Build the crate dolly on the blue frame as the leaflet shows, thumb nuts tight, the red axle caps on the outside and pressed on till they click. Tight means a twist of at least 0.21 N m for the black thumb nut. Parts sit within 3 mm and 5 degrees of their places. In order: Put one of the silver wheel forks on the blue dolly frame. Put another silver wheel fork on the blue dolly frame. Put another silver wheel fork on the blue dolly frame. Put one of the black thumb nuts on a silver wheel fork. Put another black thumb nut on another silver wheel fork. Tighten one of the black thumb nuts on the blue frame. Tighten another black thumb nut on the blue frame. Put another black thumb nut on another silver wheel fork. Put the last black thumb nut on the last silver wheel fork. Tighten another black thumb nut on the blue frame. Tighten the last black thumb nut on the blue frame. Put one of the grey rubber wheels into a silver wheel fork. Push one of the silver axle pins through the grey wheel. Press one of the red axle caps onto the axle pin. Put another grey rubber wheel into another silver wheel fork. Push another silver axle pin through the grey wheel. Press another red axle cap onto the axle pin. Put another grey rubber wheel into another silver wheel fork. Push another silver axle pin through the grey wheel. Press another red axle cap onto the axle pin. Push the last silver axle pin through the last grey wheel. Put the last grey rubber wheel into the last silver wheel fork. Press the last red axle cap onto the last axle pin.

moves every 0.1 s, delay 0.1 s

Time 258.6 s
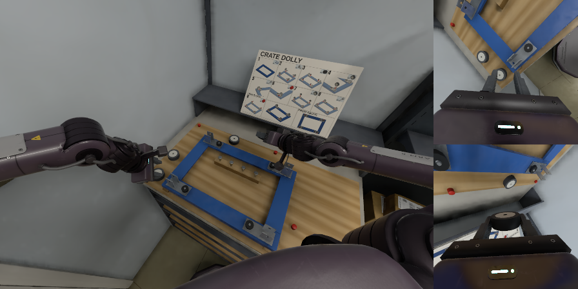C548 R550625372471555579409459496059e622557269 L447626331514590542517539410036e384538255

R499510499e500518500 L500510499e500515500
L500504499e501509501
Le501502501
hold
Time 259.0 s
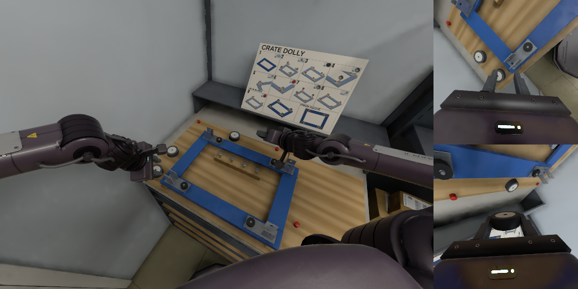C548 R550623372471555579409459496059e623559268 L447624331514590542517539410036e384538254

hold
hold
R497500500498500501500 L504501502501495497500
R493501501495499502500 L510502505502490495500
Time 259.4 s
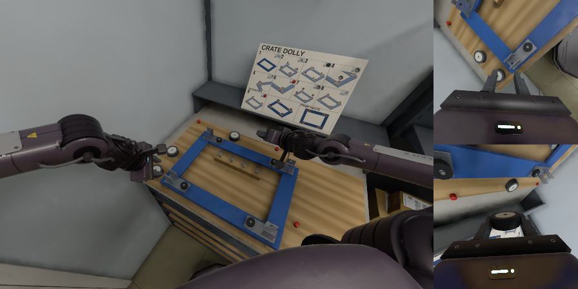C548 R550624372471555578409458496059e623559268 L447625331514590542518539410036e384538254

R484501505491499503500 L520503512502486492500
R476502510488500504500 L530504519503482490500
R467503514486500505500 L537506524503480489500
R460504516484500505500 L541507527503479488500
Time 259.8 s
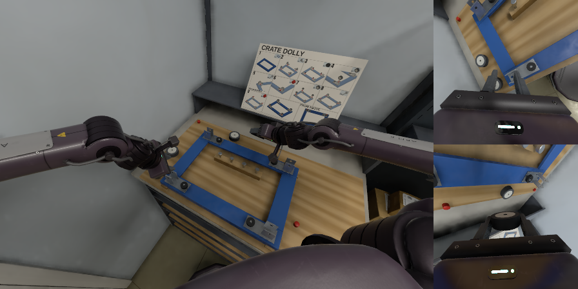C548 R541625376467564569412453502059e620558277 L457626338515586549544538419036e388542261

R457503518483500505500 L543507528503479487500e533517532
R456503518483501504500 L543506527504480487500e535517529
R455503517483501504500 L543505526504480486500e535520525
R455503517484501504500 L543505526504480485500
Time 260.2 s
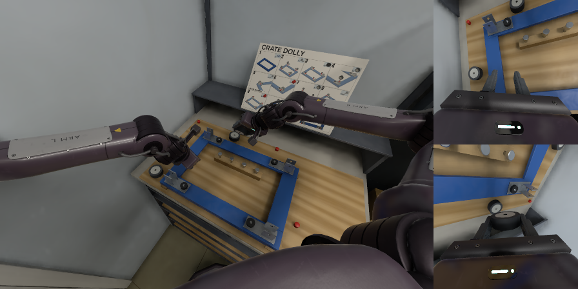C548 R522627384462577551415449515059e607554299 L477630350514581557573530439036e402549274

R456503517484501503500 L543506527504480485500
R456504517483501502500 L542507526504481485500
R457504518483502502500 L538509524504482485500
R458504516484502502500 L531511519504484485500
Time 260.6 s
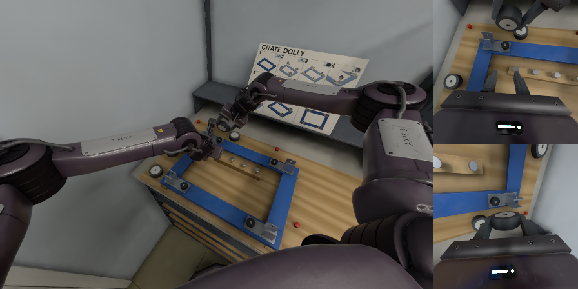C548 R503629393459586530418451530059e585552316 L496633362514575565593512465036e418559283

R465503513485502501500 L518514511503489489500
R472502510487502500500 L506514504502493494500
R483502506491501500500 L500508500
R491502502494501500500
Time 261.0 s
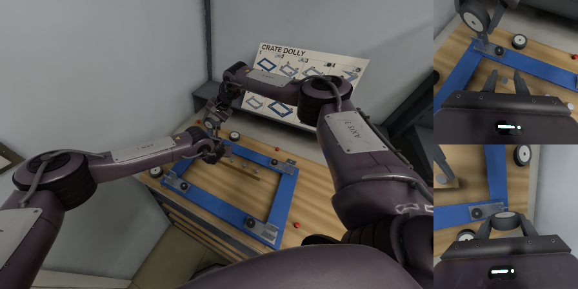C548 R489632398458590511420458543059e557553325 L503640367514571569598500480036e427568284

hold
hold
hold
hold
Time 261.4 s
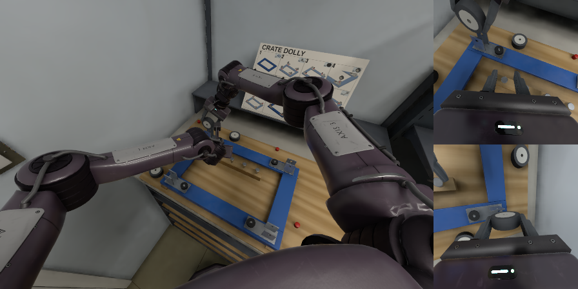C548 R488632399458591508420460545059e549554325 L503640367514571569598500480036e428569284

R499499497500500500500
hold
hold
L499499499
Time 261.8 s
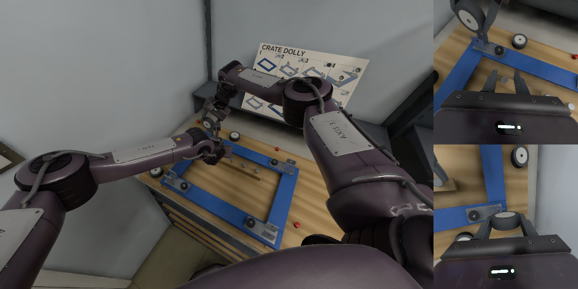C548 R488632399458591508420460545059e549554325 L503640367514571569598500480036e428569284

hold
L499499498
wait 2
L499506499
L499512499500500499500
L500514498
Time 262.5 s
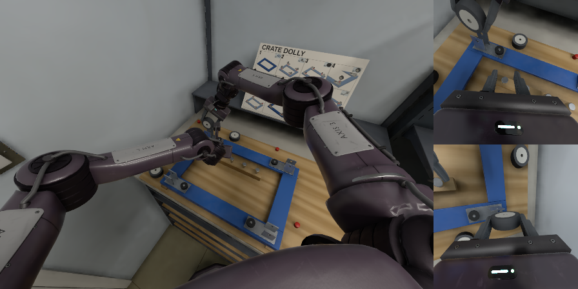C548 R488632399458591508420460545059e549554325 L503641367514571569598500480036e428569284

L499512498
L500511498
L499509498
L499505498
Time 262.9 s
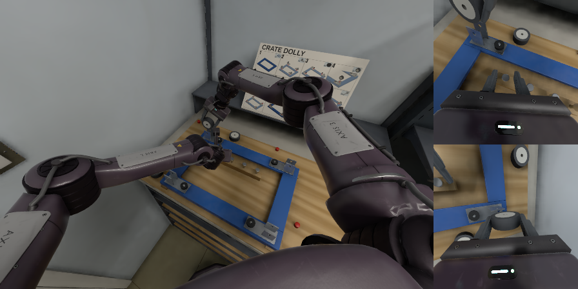C548 R488632399458591508420460545059e549554325 L503647367514571569598499480036e428572284

hold
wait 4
L501498498
hold
hold
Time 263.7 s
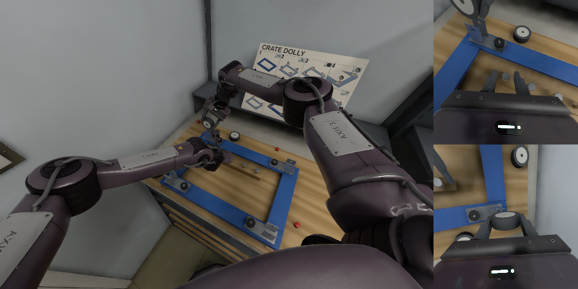C548 R488632399458591508420460545059e549554325 L503648367514571569598499480036e429572284

hold
R500501498499499501500
R501503498498499501500
R501503498498499501500 L499500499
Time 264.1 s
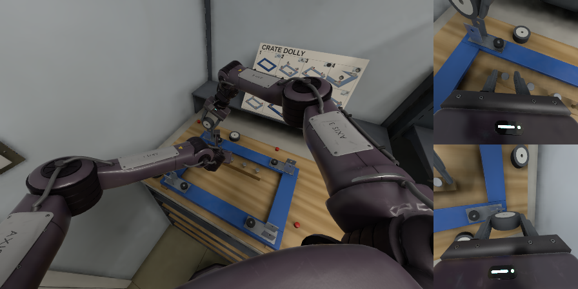C548 R488633400458590507420459545059e548554325 L503648367515571569598499480036e429572284

R500502497499499501500
R500502497
R500503496
R500504496
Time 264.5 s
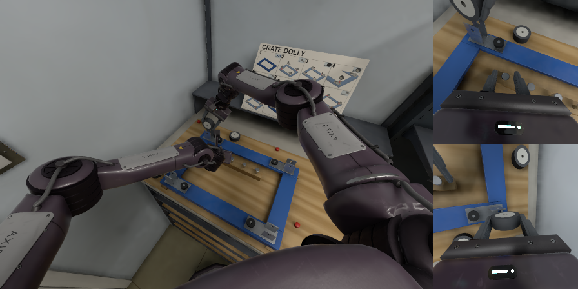C548 R488634400456590505420459544059e545556325 L503648367514571569598499480036e429572284

R500504496
R500503496
R500502496
hold
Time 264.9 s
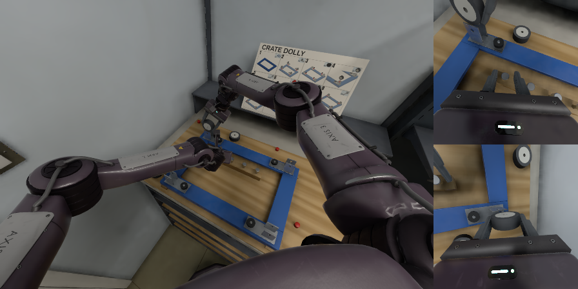C548 R488636400456590505420459544059e545557325 L503648367515571569598499480036e429573284

R501499497
hold
hold
hold
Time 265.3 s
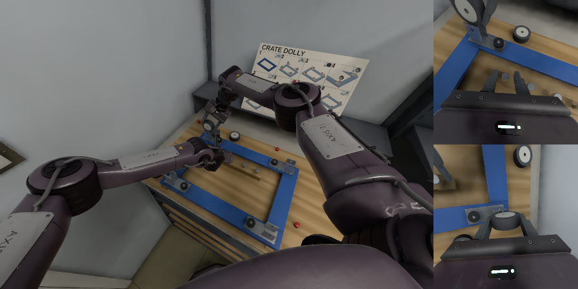C548 R488637400456590505420459544059e545557325 L503648367515571569598499480036e429573284

hold
R500499496
R500499495
hold
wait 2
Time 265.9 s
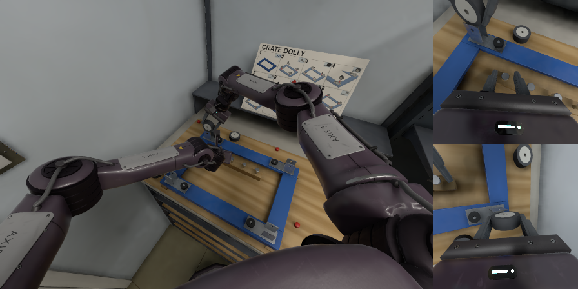C548 R488637400456590505420459544059e545557325 L503648367514571569598499480036e429573284

R500503497
R500508497
R500511496
R501509496500500500500
R501508497
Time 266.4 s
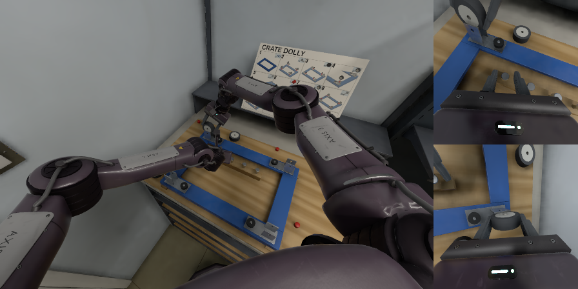C548 R488640400457590504420459544059e544559325 L503648367515571569598499480036e429573284

R500507497
R500506496
R500505496
R500505496
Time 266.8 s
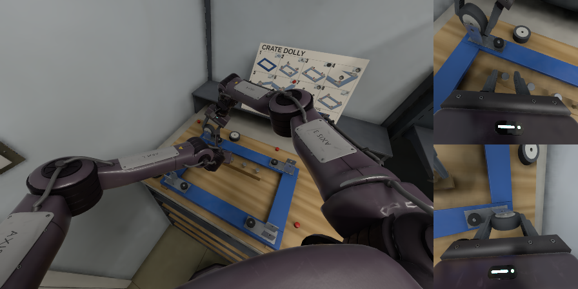C548 R488644400457590504420459544059e543561325 L503648367515571569598499480036e429573284

R500504496
R501502496
hold
hold
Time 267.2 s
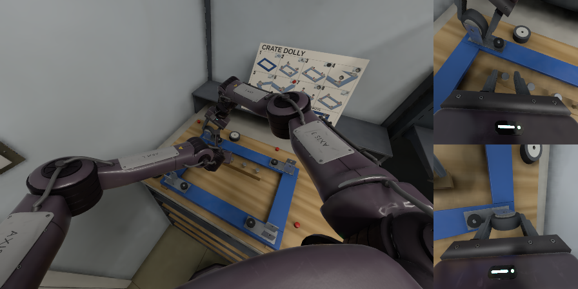C548 R488646400456590504420459544059e542563324 L503648367515571569598499480036e429573284

hold
L499498498500500500464
hold
L499499499
hold
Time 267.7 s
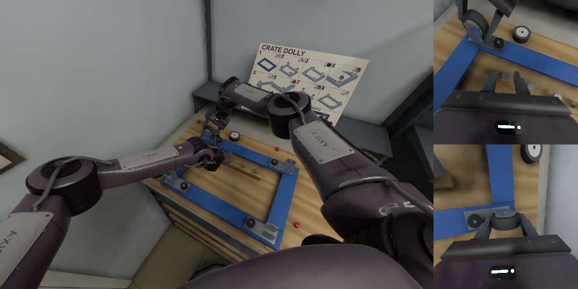C548 R488646400456590504420459544059e542563324 L503648367514571569598499480036e429572284

hold
hold
L500495498
L500488498
